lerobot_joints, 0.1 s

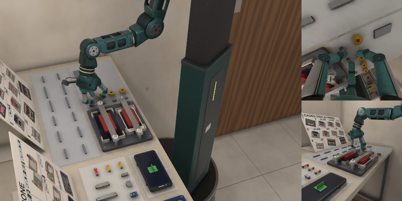R joints -66 8 82 12 -72 147, 219 310 30, 4 -31 -95, 12 -94 31, 28, tips 0 -20 152, 20 12 153, -20 12 152. Torso joints 825. Base. Camera -661 1200 1030, 43 -64 -63, -82 -58 3
{"j1.pos": -66.2, "j2.pos": 8.1, "j3.pos": 82.1, "j4.pos": 11.7, "j5.pos": -71.6, "j6.pos": 147.2, "grip.pos": 19, "thumb_x.pos": 0.0, "thumb_y.pos": -20.4, "thumb_z.pos": 151.7, "index_x.pos": 20.4, "index_y.pos": 11.8, "index_z.pos": 152.8, "middle_x.pos": -20.4, "middle_y.pos": 11.8, "middle_z.pos": 152.4, "t1.pos": 825.4, "forward.pos": 0.0, "left.pos": 0.0, "turn_left.pos": 0.0}

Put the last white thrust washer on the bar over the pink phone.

{"j1.pos": -66.3, "j2.pos": 9.0, "j3.pos": 81.0, "j4.pos": 11.6, "j5.pos": -71.2, "j6.pos": 147.3, "grip.pos": 23, "thumb_x.pos": 0.0, "thumb_y.pos": -28.8, "thumb_z.pos": 154.2, "index_x.pos": 20.6, "index_y.pos": 11.6, "index_z.pos": 152.7, "middle_x.pos": -20.5, "middle_y.pos": 11.7, "middle_z.pos": 152.3, "t1.pos": 825.2, "forward.pos": 0.3, "left.pos": -0.1, "turn_left.pos": 0.0}
